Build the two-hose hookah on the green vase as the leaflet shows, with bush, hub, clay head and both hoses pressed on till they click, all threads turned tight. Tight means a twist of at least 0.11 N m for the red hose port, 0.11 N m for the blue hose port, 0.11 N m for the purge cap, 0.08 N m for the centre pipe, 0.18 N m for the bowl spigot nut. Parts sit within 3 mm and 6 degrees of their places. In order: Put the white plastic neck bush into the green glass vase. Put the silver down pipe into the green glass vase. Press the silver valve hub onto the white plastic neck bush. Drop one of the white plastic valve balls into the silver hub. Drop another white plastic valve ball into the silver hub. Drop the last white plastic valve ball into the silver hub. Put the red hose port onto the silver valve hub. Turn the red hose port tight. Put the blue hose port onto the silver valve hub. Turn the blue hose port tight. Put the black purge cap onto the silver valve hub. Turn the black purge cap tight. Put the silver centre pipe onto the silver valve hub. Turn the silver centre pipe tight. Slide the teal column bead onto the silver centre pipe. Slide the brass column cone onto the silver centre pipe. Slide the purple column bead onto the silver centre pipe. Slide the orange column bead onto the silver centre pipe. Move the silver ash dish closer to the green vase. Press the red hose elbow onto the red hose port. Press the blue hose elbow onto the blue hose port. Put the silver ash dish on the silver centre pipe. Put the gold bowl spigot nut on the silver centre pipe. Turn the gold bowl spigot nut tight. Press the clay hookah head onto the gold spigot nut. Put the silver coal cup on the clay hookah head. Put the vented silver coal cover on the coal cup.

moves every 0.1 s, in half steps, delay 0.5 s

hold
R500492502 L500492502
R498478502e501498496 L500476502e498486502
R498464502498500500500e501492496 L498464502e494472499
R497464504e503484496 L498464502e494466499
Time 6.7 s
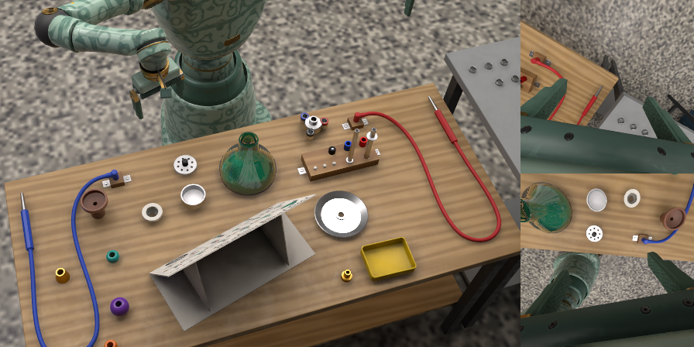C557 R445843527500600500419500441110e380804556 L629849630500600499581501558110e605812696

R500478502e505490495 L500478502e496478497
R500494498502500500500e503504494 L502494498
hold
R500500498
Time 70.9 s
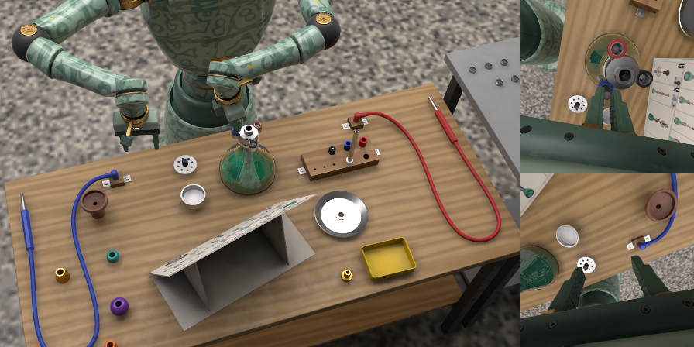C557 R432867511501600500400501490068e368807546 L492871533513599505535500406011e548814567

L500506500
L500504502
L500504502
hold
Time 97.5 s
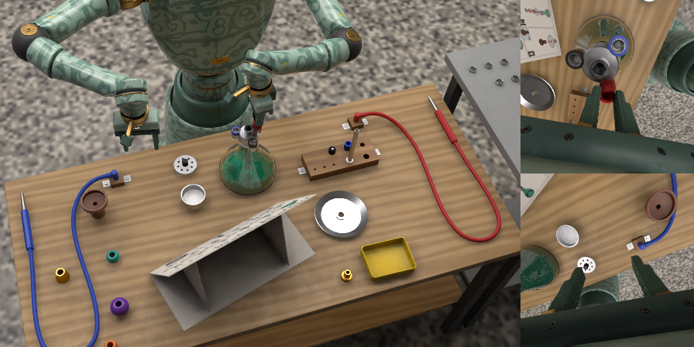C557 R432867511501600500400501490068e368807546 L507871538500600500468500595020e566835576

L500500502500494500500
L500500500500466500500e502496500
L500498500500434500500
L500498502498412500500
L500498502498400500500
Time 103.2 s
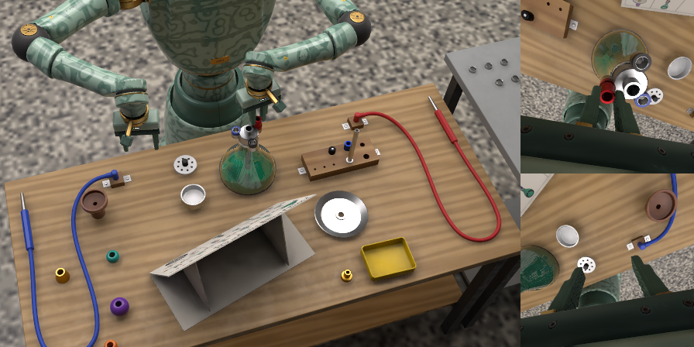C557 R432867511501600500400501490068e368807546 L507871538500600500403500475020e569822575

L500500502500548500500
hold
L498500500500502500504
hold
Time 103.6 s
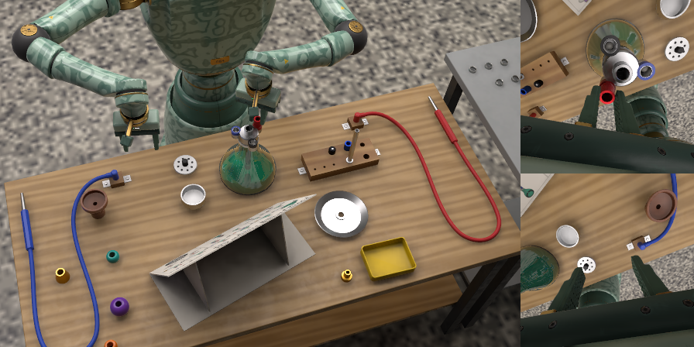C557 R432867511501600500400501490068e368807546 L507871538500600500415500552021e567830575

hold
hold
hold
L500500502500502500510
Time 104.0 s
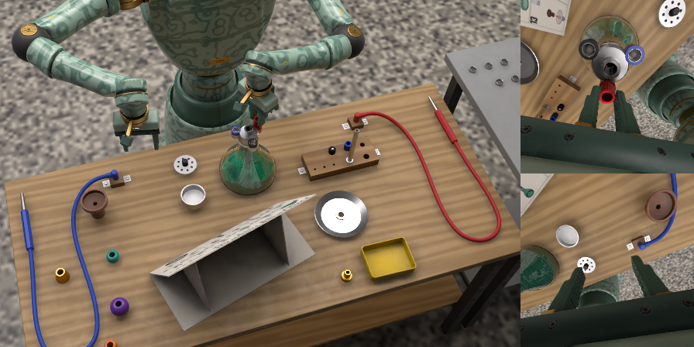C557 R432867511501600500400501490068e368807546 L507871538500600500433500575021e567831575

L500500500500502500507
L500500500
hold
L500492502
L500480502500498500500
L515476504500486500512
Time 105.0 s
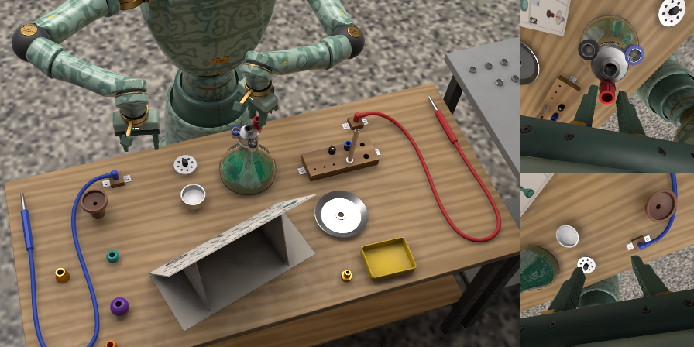C557 R432867511501600500400501490068e368807546 L507870538500600500434500575028e567830575

L603552518502452500500
L601556518500454500500
L599558518500454500500
L599558518500456500500
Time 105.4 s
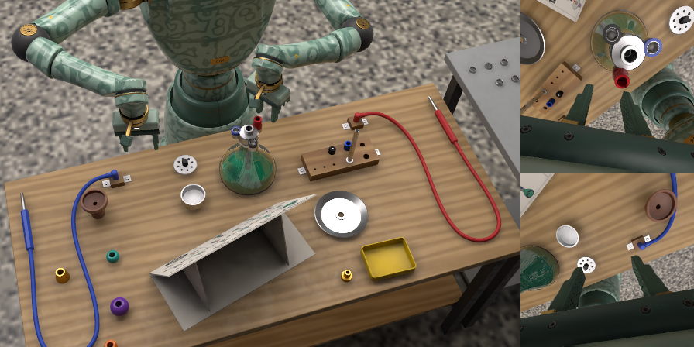C557 R432867511501600500400501490068e368807546 L518868540500600499416500554040e579828583

L599558518500456498500
L597562519500456498500
L593564519500458500500
L583564516500464500500
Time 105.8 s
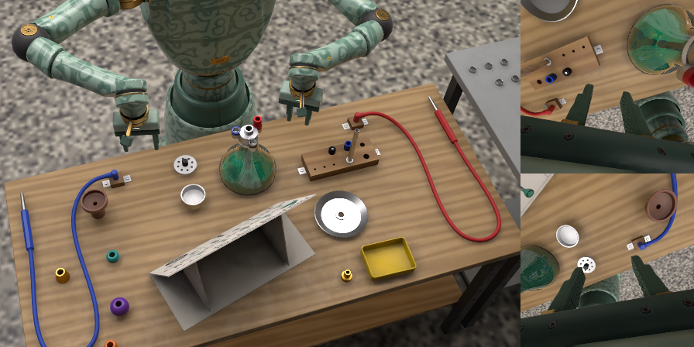C557 R432867511501600500400501490068e368807546 L541880544500600500402500518040e592835598

L566564512500472498500
L541554507498482498500
L521538504498490500500
L506522501
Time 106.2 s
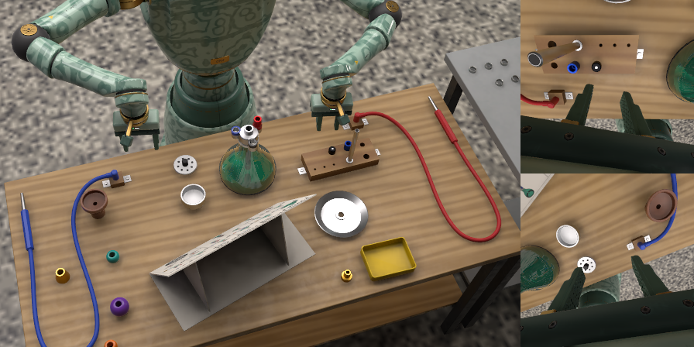C557 R432867511501600500400501490068e368807546 L563894548500600500401500484040e599840613

hold
hold
hold
hold
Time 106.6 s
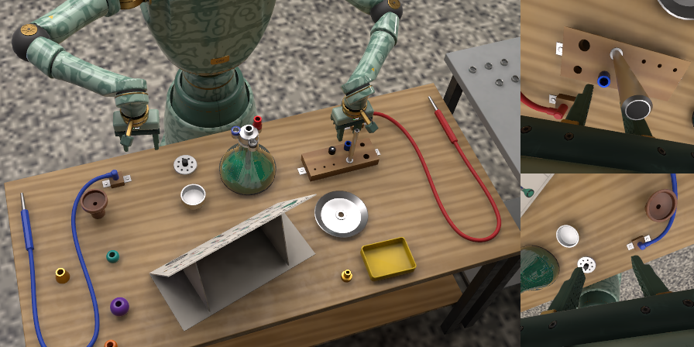C557 R432867511501600500400501490068e368807546 L576907550500600500406500465040e600844618

hold
hold
hold
hold
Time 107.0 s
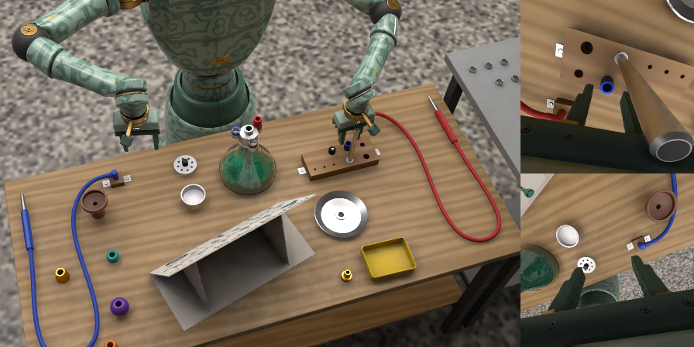C557 R432867511501600500400501490068e368807546 L576909550499600500406499465040e600844618

L500508498
L500518498500500498500
L500522500
L502520500
L500514500
L500508500
hold
L500500500500500500494
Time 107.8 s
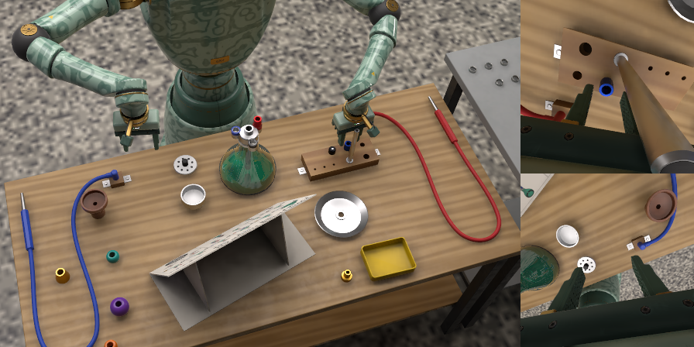C557 R432867511501600500400501490068e368807546 L576912550500600500406500465040e599846618

hold
L498498500500500500494
hold
L500500502500500500494
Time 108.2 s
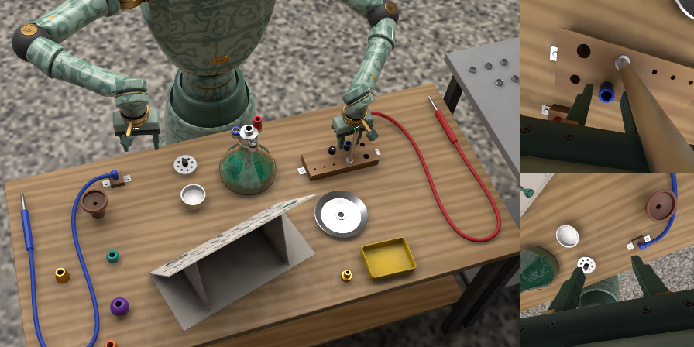C557 R432867511501600500400501490068e368807546 L576915549500600500406500465040e598847618

hold
L500500502500500500494
L500498500
L500496500500500500494
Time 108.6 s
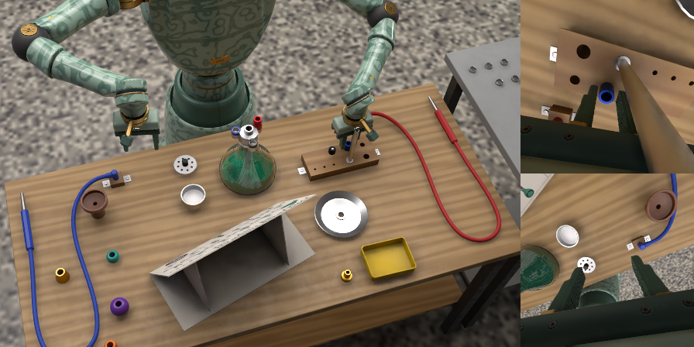C557 R432867511501600500400501490068e368807546 L576915549500600500406500465028e598847617

L500486500500498500500
L496472500500492500500
L484452498500474500500
L469432494500454500500
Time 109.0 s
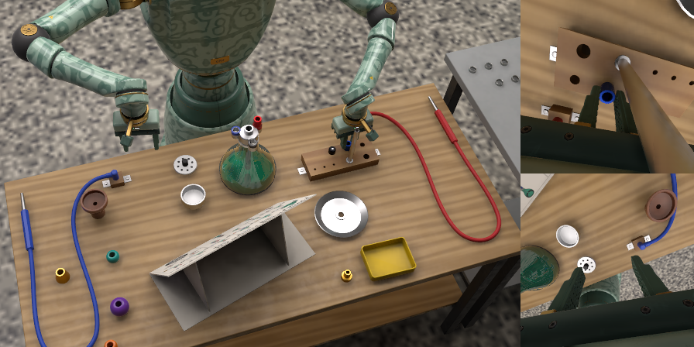C557 R432867511501600500400501490068e368807546 L576915550500600500406500465021e598847618

L448416490500438500500
L430408488500426500500
L420408485500424500500
L415408484500424500500
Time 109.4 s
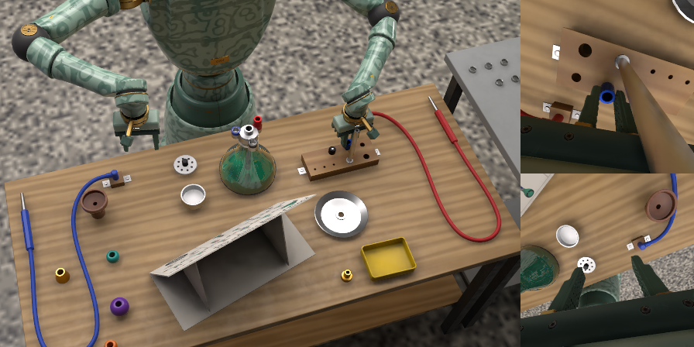C557 R432867511501600500400501490068e368807546 L575911549500600500409500460021e599845617

L415408484500424500500
L413408484500422502500
L413408484500422502500
L415408484500424500500
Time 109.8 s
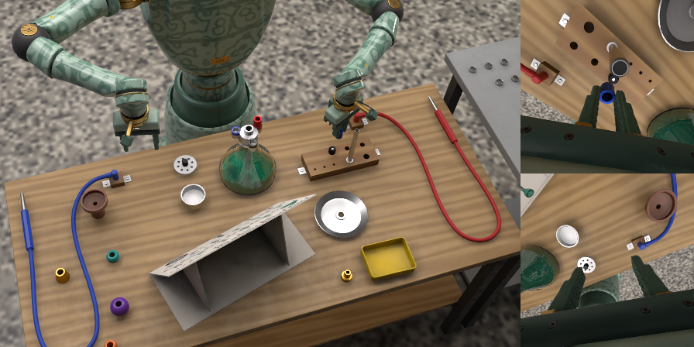C557 R432867511501600500400501490068e368807546 L565894547500600499433500426021e599838612

L415408482500424500500
L413410484500424502500
L412412484498422502500
L409416483498422500500
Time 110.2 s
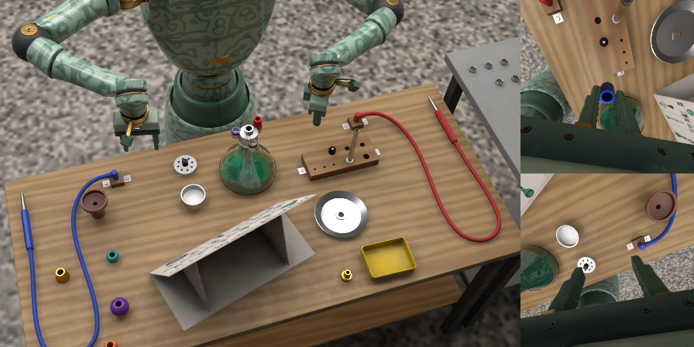C557 R432867511500600500400500490068e368807546 L544872543500600500493500400021e593820595

L403422481498422500500
L401434482498420500500
L405472483498416502500
L413514484498410502500
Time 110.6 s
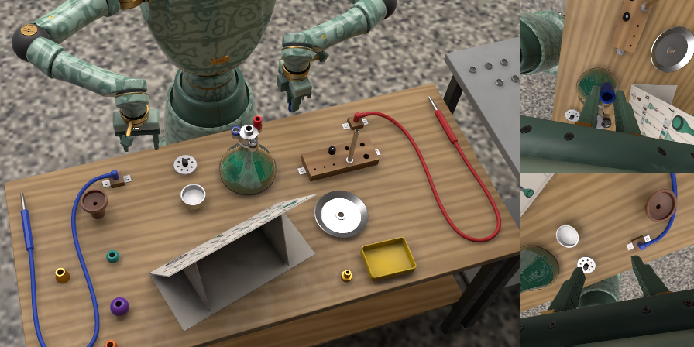C557 R432867511500600500400500490068e368807546 L525852540500600500550500413021e580799584

L438564487498408500500
L465600492498410500500
L486606498496422502500
L498594500496438502500
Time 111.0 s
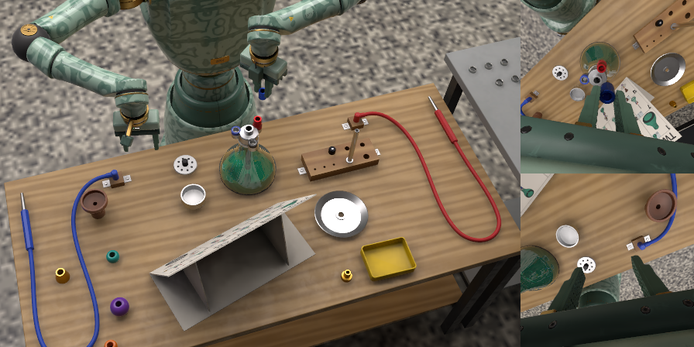C557 R432867511501600500400501490068e368807546 L504837535501600500591500458021e559781579

L500568502498458502500
L500540502500476500500
L500518504500490500500
hold
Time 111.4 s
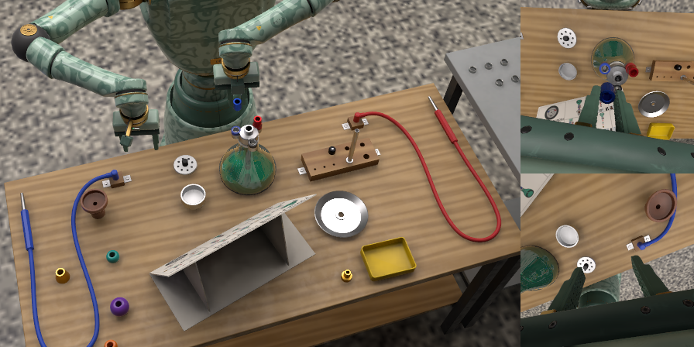C557 R432867511501600500400501490068e368807546 L492852533501600501597499526021e549783574

L502500502
L500500502500500500500
hold
L500506502
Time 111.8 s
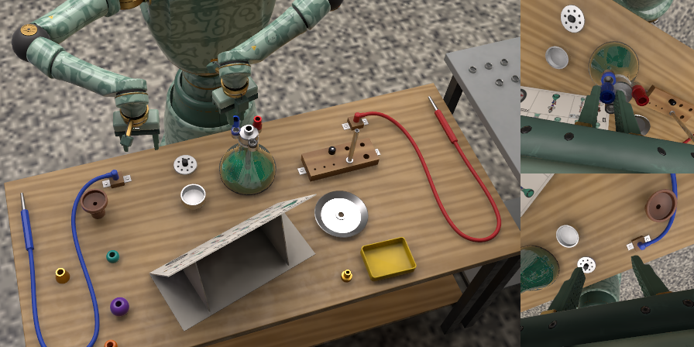C557 R432867511501600500400501490068e368807546 L491865533500600500585500552021e547786572

L500512504
L500512504
L500510502
L500508502
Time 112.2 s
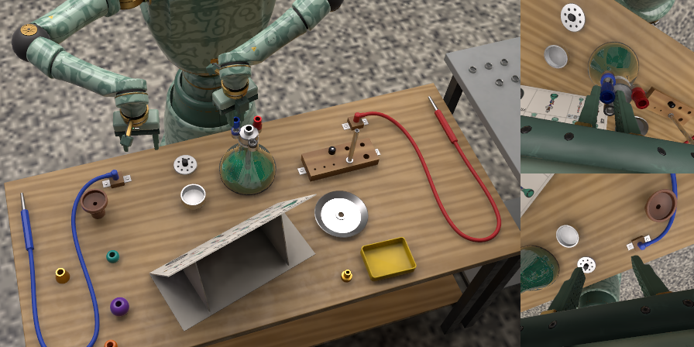C557 R432867511501600500400501490068e368807546 L491866533500600500585500552021e548786573

L500508502
L500506500
L500504500
L500504502
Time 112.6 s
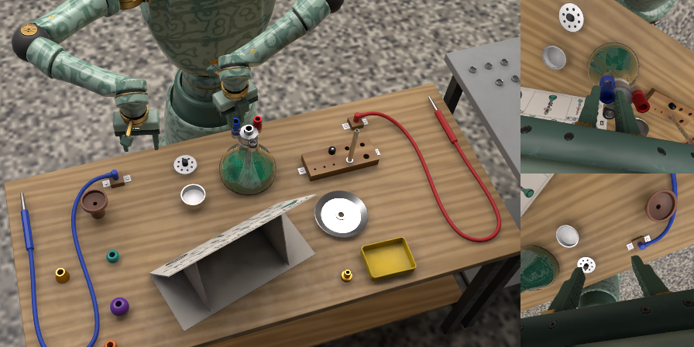C557 R432867511501600500400501490068e368807546 L492868533500600500585500552021e548788572

L500504500
hold
hold
L500506500500536500500
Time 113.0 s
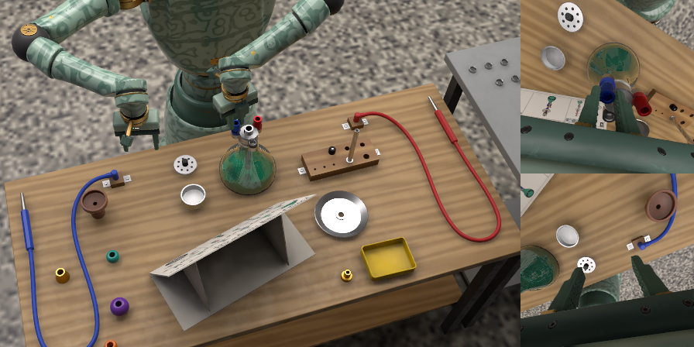C557 R432867511501600500400501490068e368807546 L492870534500600500585500552021e548789572

L500506500500574500500
L500506500502596500500
L500506500502610500500
L500506500502614500500
L500506500502616500500
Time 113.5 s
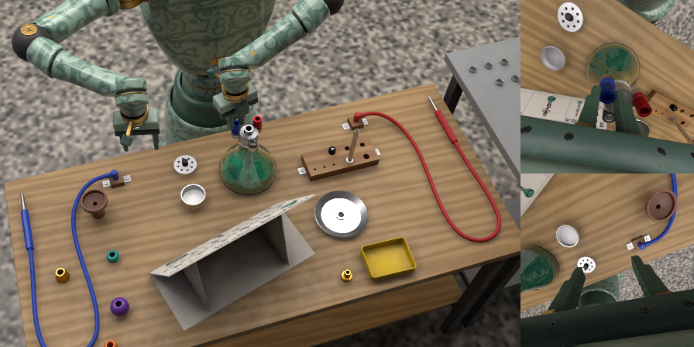C557 R432867511501600500400501490068e368807546 L492870534500600500587500549021e548790571

L500506500502616500500
L500506500500616500500
L500506500500614500500
L500506500502614500500
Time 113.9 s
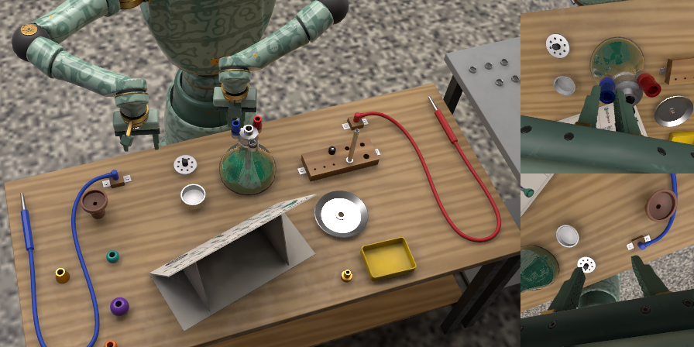C557 R432867511501600500400501490068e368807546 L492870534500600500599500486021e552796570

L500506500502616500500
L500506500502616500500
L500506498500616500500
L498506498500616500500
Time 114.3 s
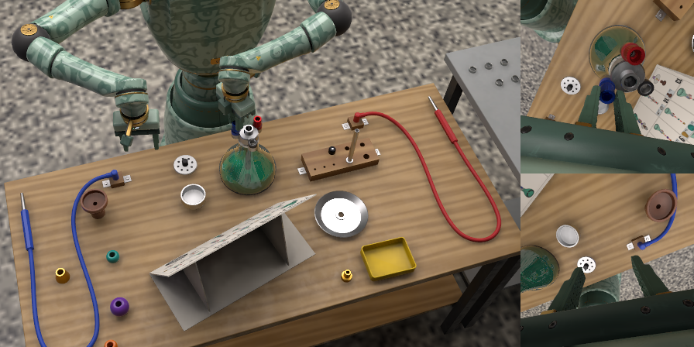C557 R432867511501600500400501490068e368807546 L492870534500600499543500410021e555808569

L498506498500616500500
L498506498502616500500
L498504500502616500500e492548503
L498504500500616500500
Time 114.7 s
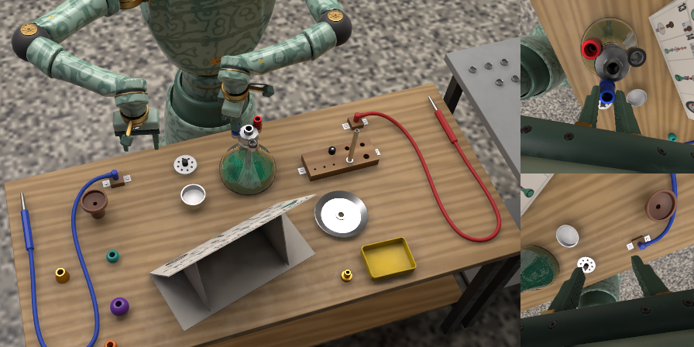C557 R432867511501600500400501490068e368807546 L492870533500600500458500409021e555816569

L496504498500616500500
L496504498500616500500
L496504500502616500500
L496502500502616500500e485544506
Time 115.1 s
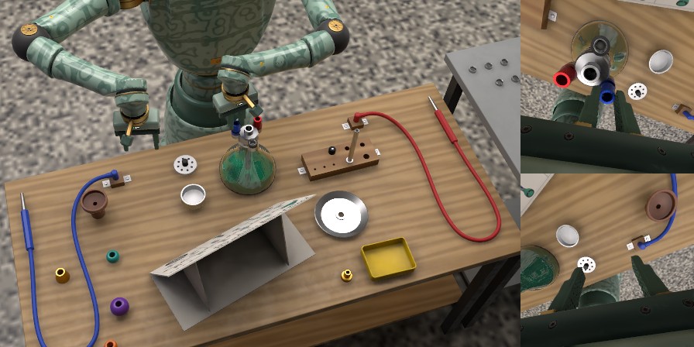C557 R432867511501600500400501490068e368807546 L492870533500600500403500475021e554825569

L496502500502616502500e489534505
L496502500502614502500
L496502500500602500500
L496500500500584500500
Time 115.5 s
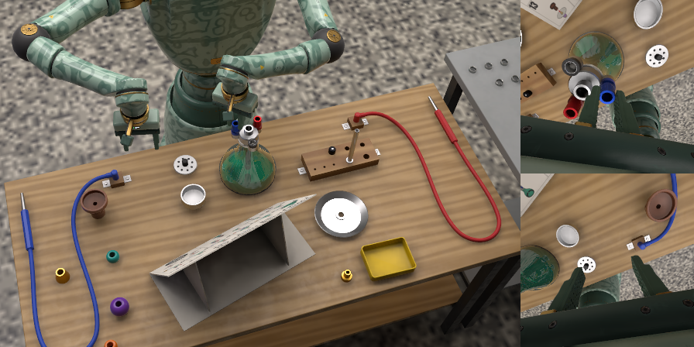C557 R432867511501600500400501490068e368807546 L492870533500600500419500559021e552832570

L496500500502552502500
L496500500500518502500
hold
hold
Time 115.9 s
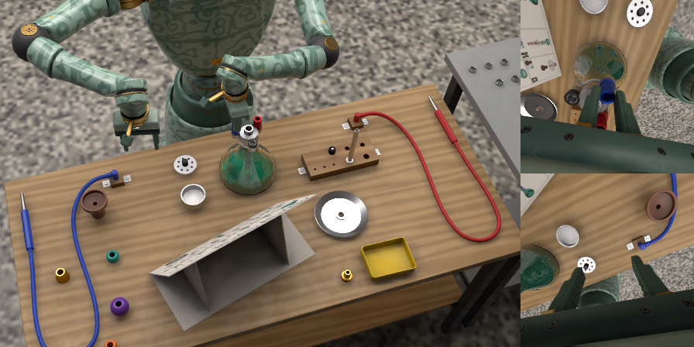C557 R432867511501600500400501490068e368807546 L492870533500600500492500600021e549839571

L496500500500500500510
L498500500500500500507
L500500500500496500500
L502500500498466502500
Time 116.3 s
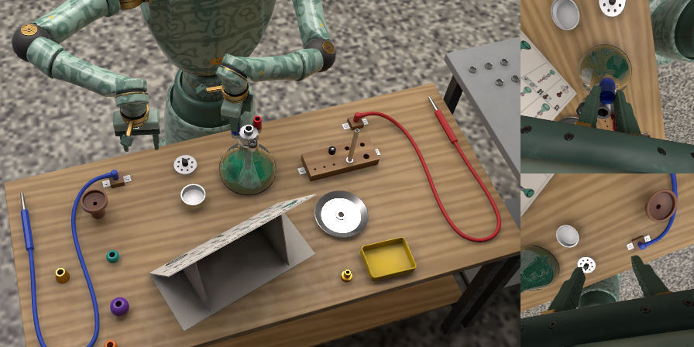C557 R432867511501600500400501490068e368807546 L492870534500600500523500597021e548840571

L502498500498430500500
L500498502500406500500e513472494
L500498502498392502500
L500498500498386500500
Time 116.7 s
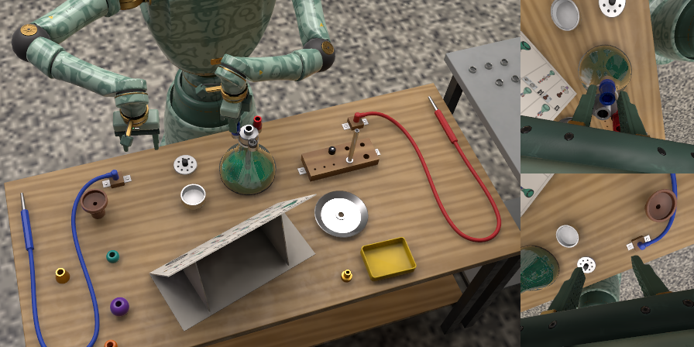C557 R432867511501600500400501490068e368807546 L491871533500600501522499597028e548840571

L502498500498386500500
L500500502498386502500e512468497
L500500502498386502500
L500498502500386500500
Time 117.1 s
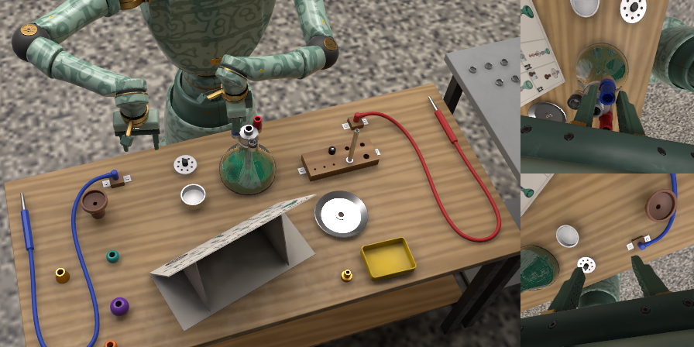C557 R432867511501600500400501490068e368807546 L492871533500600500466499594028e551835570

L500498500500386500500
L500498500498386500500
L502498502498386500500
L502498502498386502500
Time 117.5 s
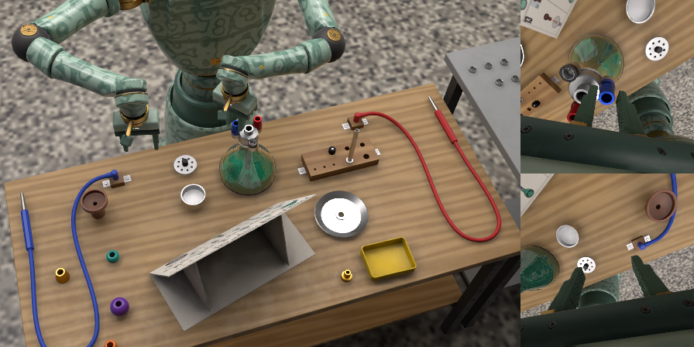C557 R432867511501600500400501490068e368807546 L492871533500600500406500533028e554826569

L500498502498386502500e500468500
L500498502500386500500
L498498502500386500500
L500498500498386500500
